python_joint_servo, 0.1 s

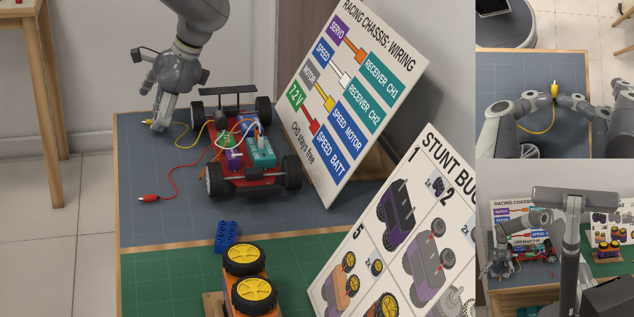R joints 11 69 34 69 -37 76 -73, 645 171 810, -31 26 -91, 39 91 12, 5, tips 0 -16 158, 30 108 169, 0 12 160, -30 108 169. Torso joints 774. Camera 191 -1081 1456, 40 77 -49, 89 -46 0
arm.servo_j([0.185, 1.196, 0.595, 1.212, -0.642, 1.332, -1.268])
arm.gripper.move(0.005)
arm.move_thumb(0.000, -0.016, 0.158)
arm.move_index(0.030, 0.108, 0.169)
arm.move_middle(0.000, 0.012, 0.160)
arm.move_ring(-0.030, 0.108, 0.169)
torso.move(0.774)

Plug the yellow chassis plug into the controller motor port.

arm.servo_j([0.186, 1.190, 0.596, 1.215, -0.642, 1.335, -1.268])
arm.gripper.move(0.001)
arm.move_thumb(0.000, -0.007, 0.153)
arm.move_index(0.030, 0.100, 0.174)
arm.move_middle(0.000, -0.002, 0.152)
arm.move_ring(-0.030, 0.101, 0.173)
